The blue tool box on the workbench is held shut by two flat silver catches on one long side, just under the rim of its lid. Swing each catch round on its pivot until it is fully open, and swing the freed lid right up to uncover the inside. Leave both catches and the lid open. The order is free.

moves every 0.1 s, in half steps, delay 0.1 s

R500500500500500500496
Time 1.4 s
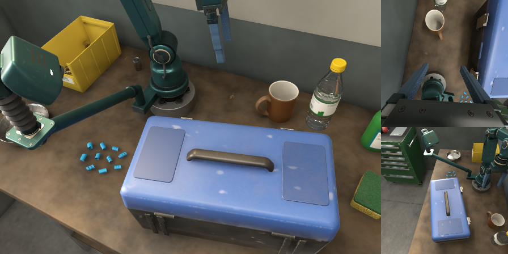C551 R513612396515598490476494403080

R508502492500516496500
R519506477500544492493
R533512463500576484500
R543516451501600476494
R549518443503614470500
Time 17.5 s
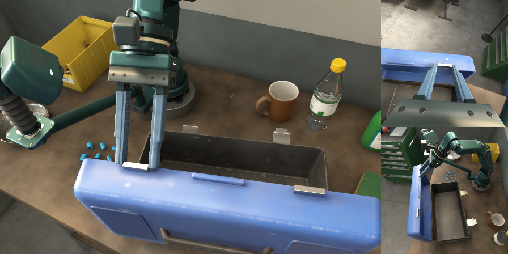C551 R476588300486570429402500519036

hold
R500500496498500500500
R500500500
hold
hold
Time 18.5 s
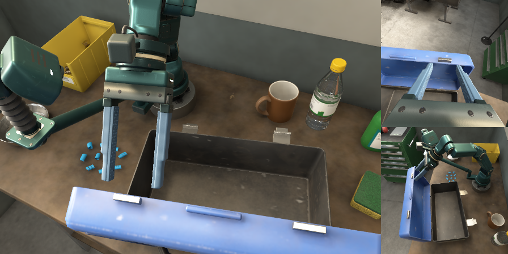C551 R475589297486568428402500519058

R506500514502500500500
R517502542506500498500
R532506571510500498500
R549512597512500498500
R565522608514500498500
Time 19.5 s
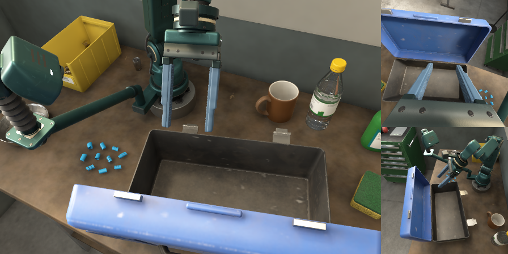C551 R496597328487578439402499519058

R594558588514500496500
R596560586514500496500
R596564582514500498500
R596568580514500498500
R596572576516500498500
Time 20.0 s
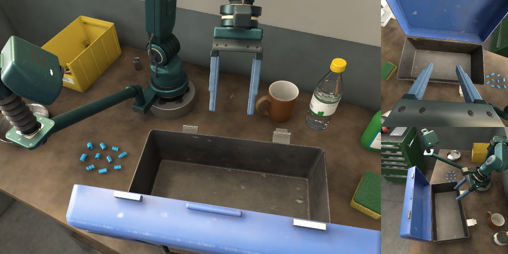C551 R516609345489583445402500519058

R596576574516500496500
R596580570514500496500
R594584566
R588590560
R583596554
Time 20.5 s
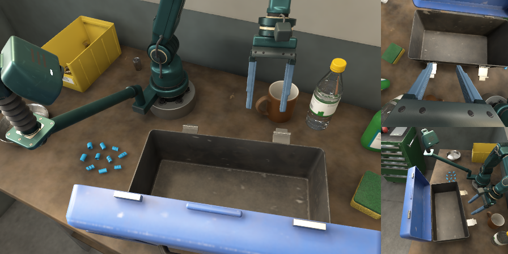C551 R535626359490587452402500520058

R569592546
R553582535
R533560521
R518536512
hold
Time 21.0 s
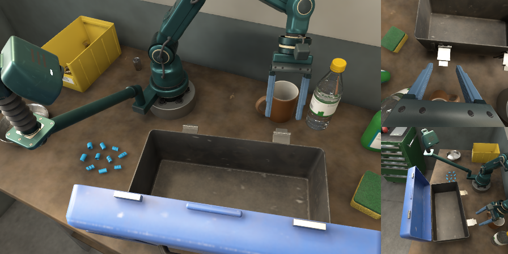C551 R545641366490587452402500520058

R502504502502500500500
hold
hold
R498512492
R498524486502500500500
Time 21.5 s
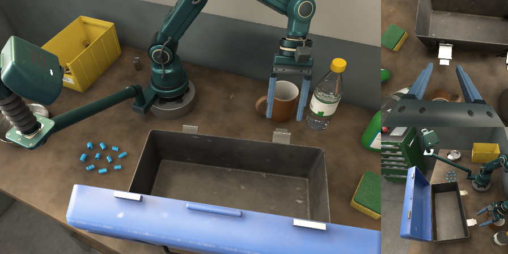C551 R546642366490588453402500520058

R498534482
R498534484504500500494
R498526488
R498516490
hold
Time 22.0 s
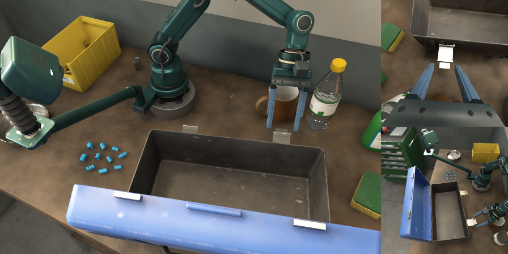C551 R545648363490588454402500520052

R500504498
hold
R500502500500500500460
R500500500500500500460
R500500500500500500465
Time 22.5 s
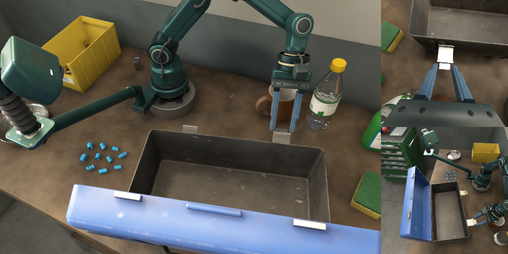C551 R545648363491589454402500520028

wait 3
R500502498
R500514498504500498500
R500528496506500498500
R500534494510500498500
R500534494510500498500
R500522496
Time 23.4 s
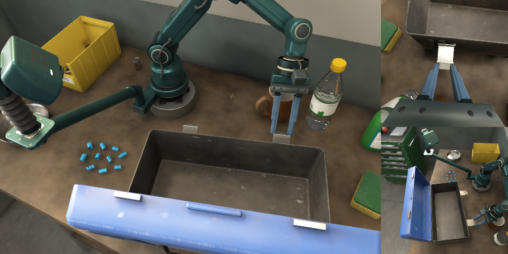C551 R545652362491590458402500520028

hold
hold
hold
R500514498502500500530
hold
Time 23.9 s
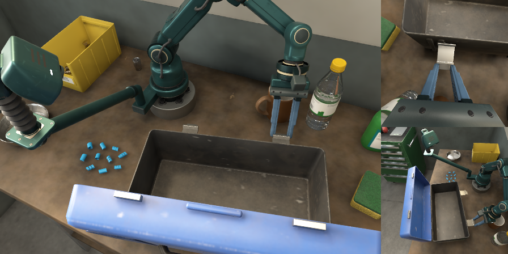C551 R545654362492591460402500520045

hold
hold
R500486502
R500464506
R498436510498500500506
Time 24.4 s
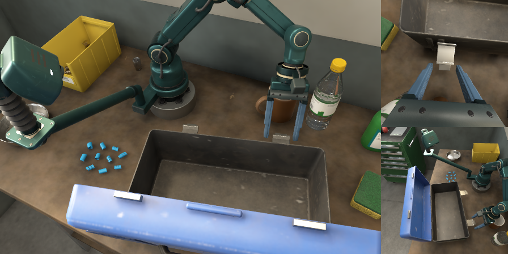C551 R545653362492591460402500520058

R494414510496500500500
R484400508492500502513
R474396503488500502500
R470406501486500502505
R472424499488500502500
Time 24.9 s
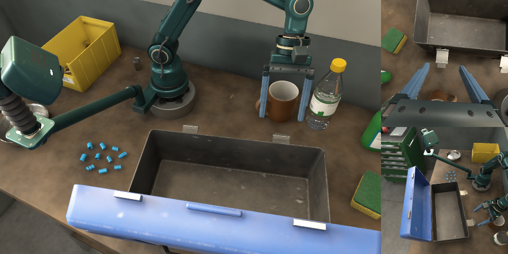C551 R542633363491589455402500519080

R478448499492500502500
R488472498
hold
hold
R500500500
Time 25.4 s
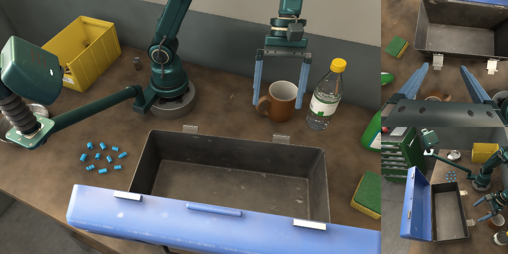C551 R539627363491587452402500519080

hold
hold
hold
hold
hold
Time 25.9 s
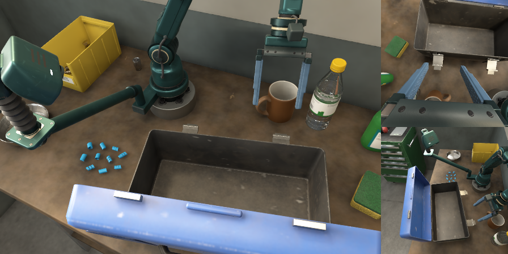C551 R539627363490587452402500519080

hold
hold
hold
hold
hold
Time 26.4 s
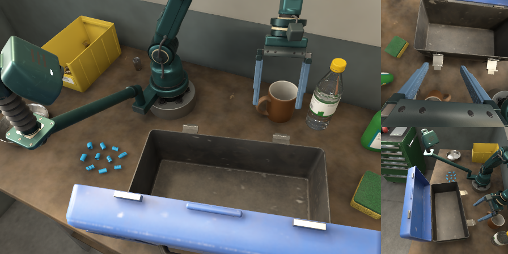C551 R539627363490587452402500519080

done
